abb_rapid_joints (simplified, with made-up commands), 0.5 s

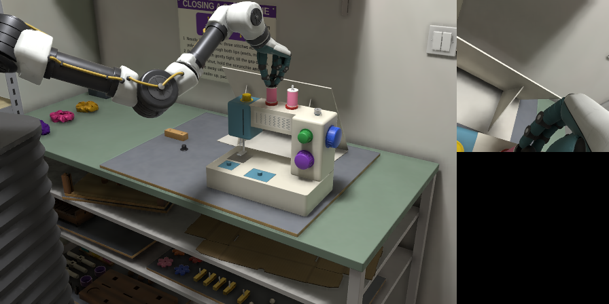R joints 42 49 73 31 -82 13, 521 -617 1127, 2 -1 -100, 87 -49 2, 8, tips 15 34 124, 24 56 125, 6 58 125, -10 43 57, -21 42 52. Torso joints 431. Base. Camera -852 -1004 1570, 85 32 -42, 34 -94 -2
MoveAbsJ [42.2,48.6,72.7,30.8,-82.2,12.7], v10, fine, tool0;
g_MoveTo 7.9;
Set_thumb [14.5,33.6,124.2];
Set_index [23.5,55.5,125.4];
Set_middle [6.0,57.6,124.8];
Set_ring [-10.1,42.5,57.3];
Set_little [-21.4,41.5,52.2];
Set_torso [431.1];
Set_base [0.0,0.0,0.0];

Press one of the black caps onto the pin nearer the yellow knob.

MoveAbsJ [43.1,48.1,72.3,30.3,-83.9,12.3], v10, fine, tool0;
g_MoveTo 0.0;
Set_thumb [15.6,41.6,122.2];
Set_index [23.1,51.2,124.1];
Set_middle [6.0,55.6,124.2];
Set_ring [-10.3,42.7,57.8];
Set_little [-21.0,41.7,52.4];
Set_base [0.0,-0.1,0.0];
